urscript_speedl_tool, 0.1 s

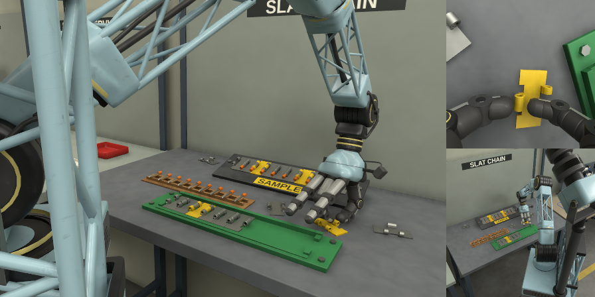R 281 382 750, -16 96 -24, -83 -27 -49, 16, tips 0 -21 158, 30 124 157, 0 18 160, -30 124 157. Camera 394, 1 26 96, 100 -2 0

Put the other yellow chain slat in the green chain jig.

speedl(in_tool([0.000, 0.000, 0.000, 0.00, 0.00, 0.00]), a=5)
rq_move(244)
set_thumb([0.000, 0.015, 0.000])
set_index([0.000, 0.000, 0.000])
set_middle([0.000, -0.020, 0.000])
set_ring([0.000, 0.000, 0.000])
